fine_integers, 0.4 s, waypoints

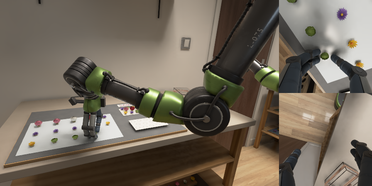R 559 -247 124, -1 0 -100, -42 91 0, 123, tips 0 -71 145, 12 70 146, -12 70 146. L 411 563 30, 0 0 -100, 87 -49 0, 24, tips 0 21 145, 12 -20 147, -12 -20 147. Base. Camera -140 607 337, 90 -35 -28, -35 -94 4
55862,-24653,12364,6741,-30632,-29,12332,0,-7075,14537,1152,6966,14648,-1151,6966,14648,41054,56311,2968,27111,15870,-60,2442,0,2140,14524,1151,-2012,14661,-1152,-2012,14665,0,0,0

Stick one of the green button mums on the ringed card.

55927,-24683,12300,6744,-30638,-47,12418,0,-7102,14528,1152,7042,14670,-1151,7042,14670,41054,56311,2568,27075,16006,-19,2387,0,1996,14517,1152,-1832,14652,-1151,-1834,14650,6,7,-1
